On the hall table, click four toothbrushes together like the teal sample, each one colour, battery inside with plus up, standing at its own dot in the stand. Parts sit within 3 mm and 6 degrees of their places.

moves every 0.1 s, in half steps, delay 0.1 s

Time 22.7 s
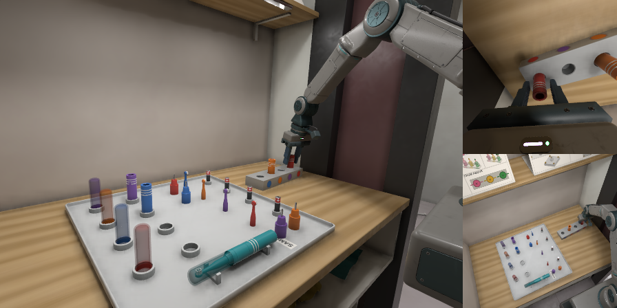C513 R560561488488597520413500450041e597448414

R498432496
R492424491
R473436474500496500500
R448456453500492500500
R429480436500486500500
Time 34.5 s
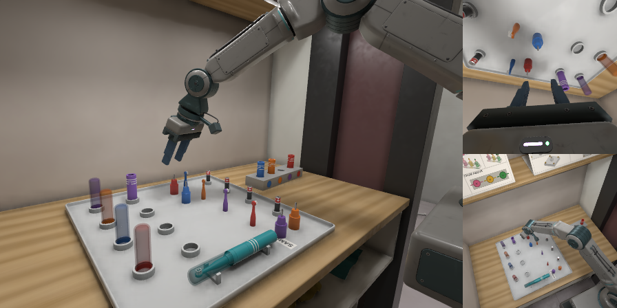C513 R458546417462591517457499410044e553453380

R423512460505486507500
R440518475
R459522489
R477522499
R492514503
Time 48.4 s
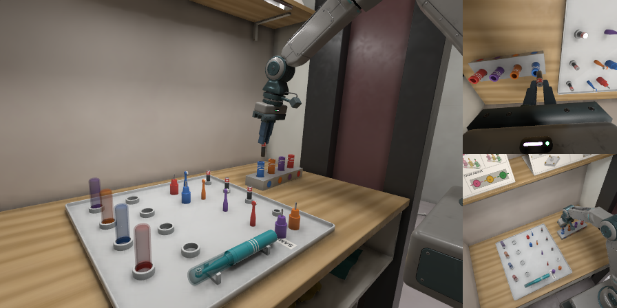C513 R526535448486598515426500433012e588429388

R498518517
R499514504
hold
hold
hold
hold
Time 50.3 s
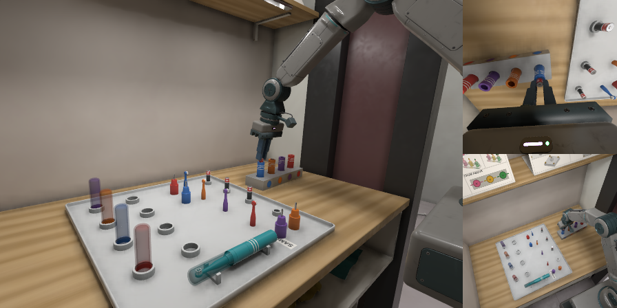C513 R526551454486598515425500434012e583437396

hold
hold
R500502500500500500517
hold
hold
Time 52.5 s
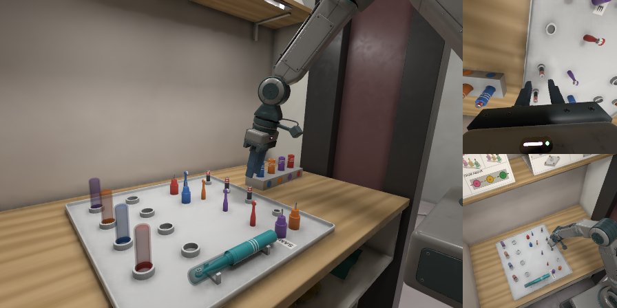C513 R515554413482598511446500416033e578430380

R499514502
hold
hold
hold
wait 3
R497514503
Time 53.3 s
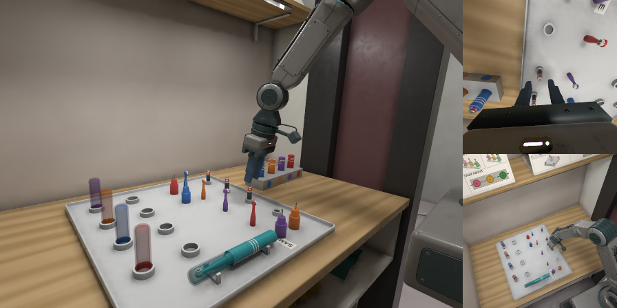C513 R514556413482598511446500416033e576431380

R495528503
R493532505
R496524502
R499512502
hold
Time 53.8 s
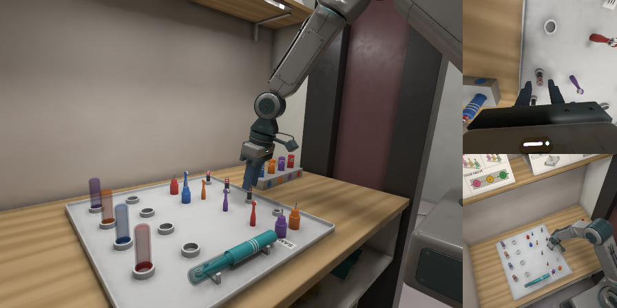C513 R513562414482598511446500416033e573435382

hold
R500500500500500500467
hold
hold
hold
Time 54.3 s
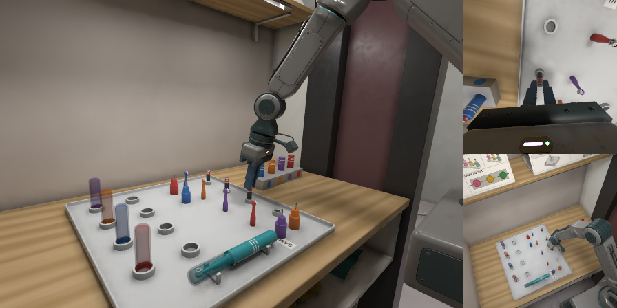C513 R513562414482598511446500416012e572435382

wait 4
R500480500
R502460504
R512442523
R522436545500502500500
R532438570500510500500
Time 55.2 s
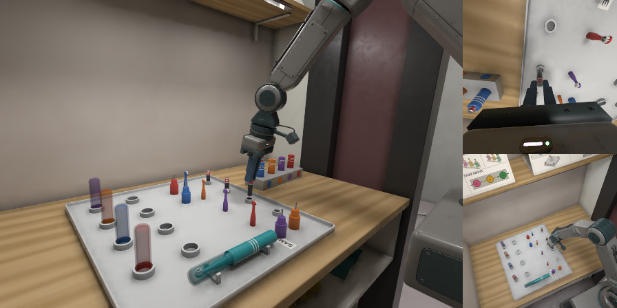C513 R514555416482598511446500416012e576432381

R540446585500520500500
R544452593500526500500
R544456596500526500500
R545458597500526500500
R545460597500526500500
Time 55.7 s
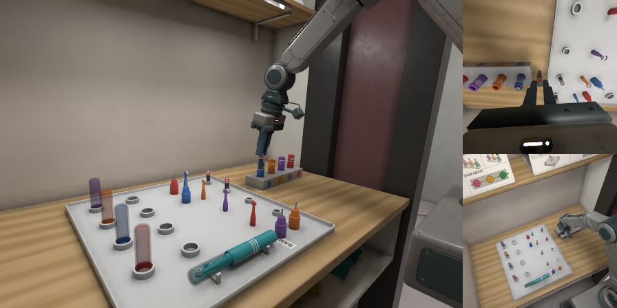C513 R523542435484598513434500425012e586428385

R544468593500526500500
R542478589500524500500
R535494575500516500500
R527508560
R515520537
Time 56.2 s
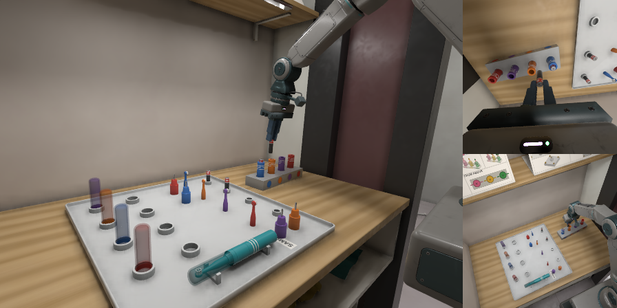C513 R534534459487598516419499441012e590431392

R507524514
hold
R498504499
R500500500
hold
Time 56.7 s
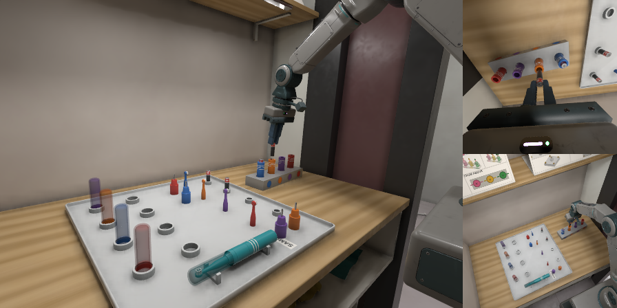C513 R537538465488598516419499442012e590433396

hold
hold
hold
R499508502
R499518502
R502522501
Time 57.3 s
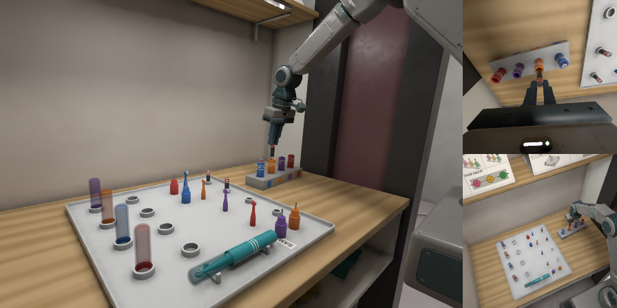C513 R537540465488598516419499442012e590434396

R502522501
R500526500
R500534500
R500536500
R500534500
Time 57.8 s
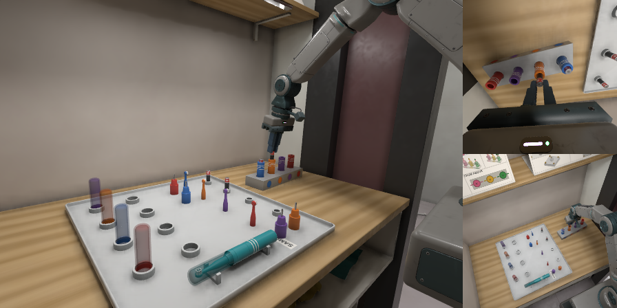C513 R537547466488598516419499442012e588436399

R501526498
R500516500
R500506500
hold
hold
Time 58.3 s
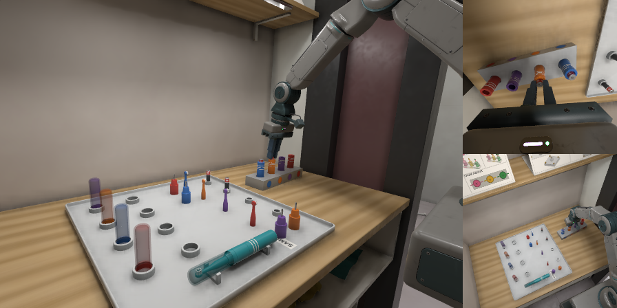C513 R537551466488598517419499442012e587439401

R500502500500500500517
hold
hold
hold
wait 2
R500482500
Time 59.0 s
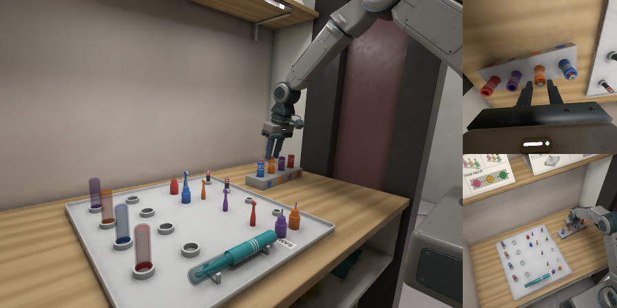C513 R537552466488598517419500442029e587439401

R497466497
R485460484
R468466470500498500504
R448482453500490500500
R432496441500482500500
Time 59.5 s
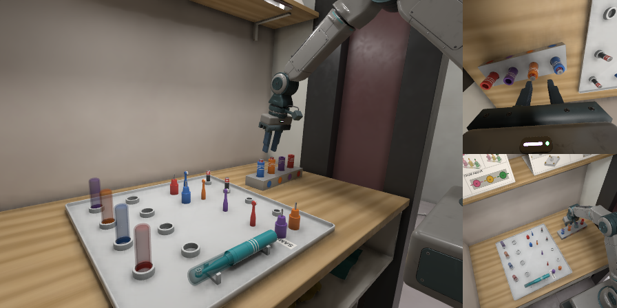C513 R533544461487598517419500441033e587436397

R423510433500476500500
R420516431501476498500
R421520429500476500500
R423522431500474500500
R430524437500476500500
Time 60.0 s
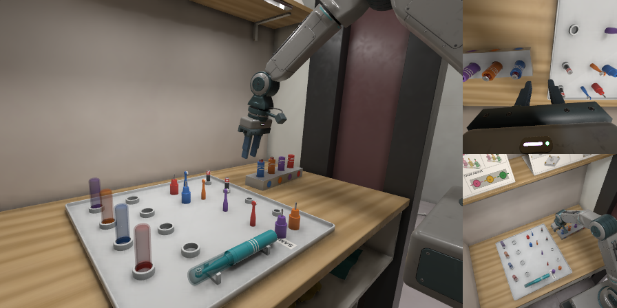C513 R513547444484598514433500425033e578437391

R436524445500482500500
R447524457500490500500
R460528470
R476526485
R490522496
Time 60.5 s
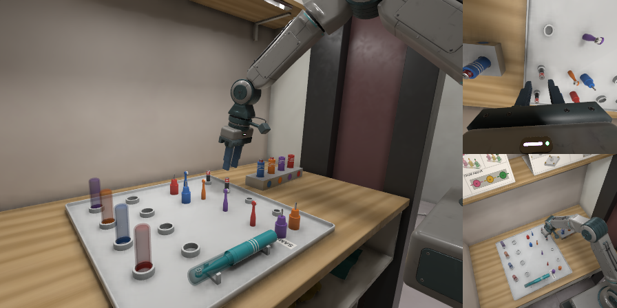C513 R499553433484598512442500418033e569442389

R497512500
hold
hold
hold
R502500501
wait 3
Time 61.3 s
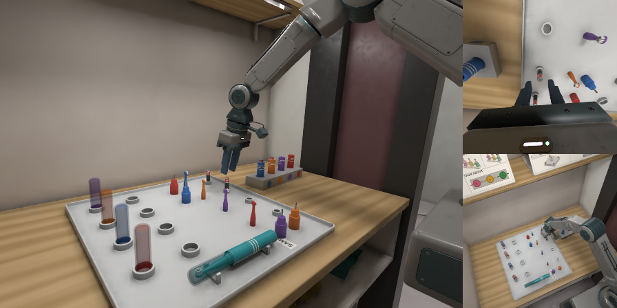C513 R498557432483598512442500419033e567444389

R499514502
R496528505
R495532503
R495524503
R499512502
hold
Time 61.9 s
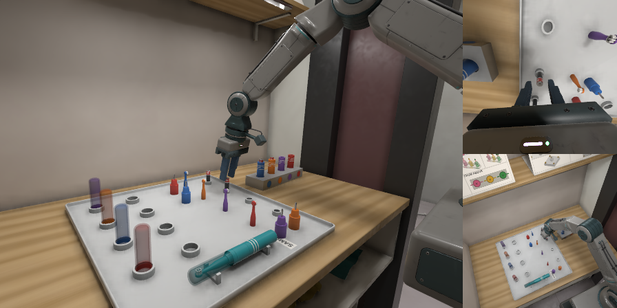C513 R497562433484598512442500419033e565447391

hold
R500500500500500500467
hold
hold
hold
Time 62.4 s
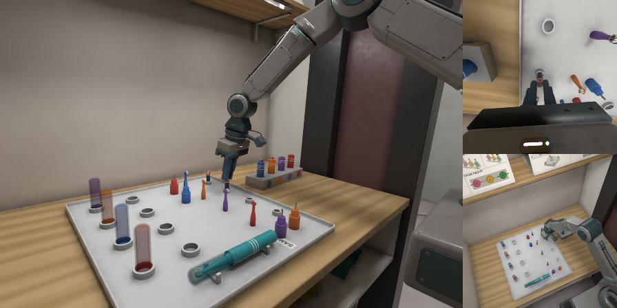C513 R497563433483598512442500419012e564448391

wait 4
R500478500
R503454503
R517428514
R536416529
R555418547499506502500
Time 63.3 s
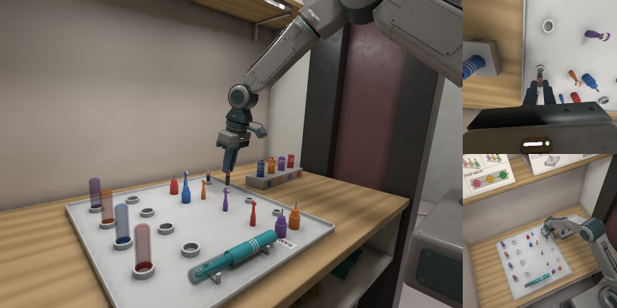C513 R498554434483598512442500419012e568443390

R569432557500514500500e560464510
R579448565500522500500e555472510
R582456571500526500500
R585462573498526499500
R586468574498526499500
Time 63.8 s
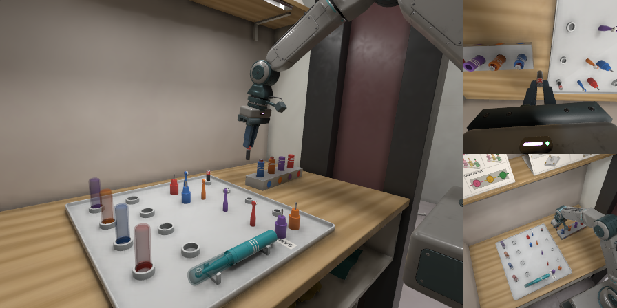C513 R514539447484598514433500426012e582434391

R586474574500528500500
R588478573500528500500
R586486572500526500500
R579498568501520498500
R564518555501512498500
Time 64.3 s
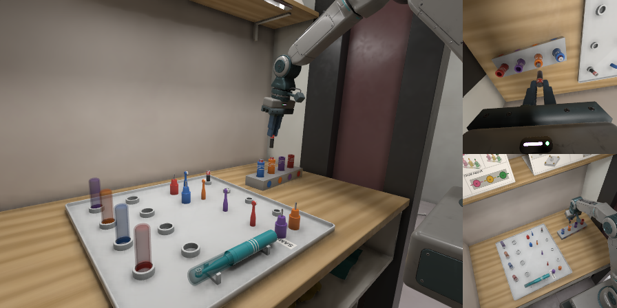C513 R536531466488598517417499444012e592432395

R545532539
R526536519
R509530508
R500516500
R500506500
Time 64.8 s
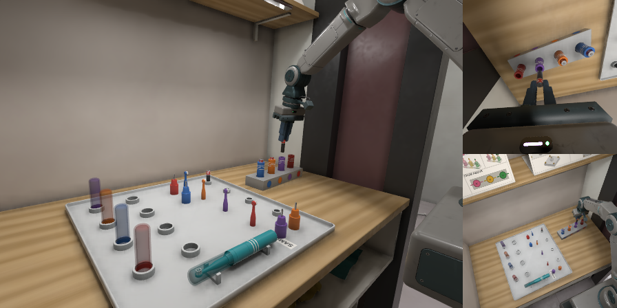C513 R549538477490598518413500451012e594435401

hold
hold
hold
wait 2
R500508500
R498518499
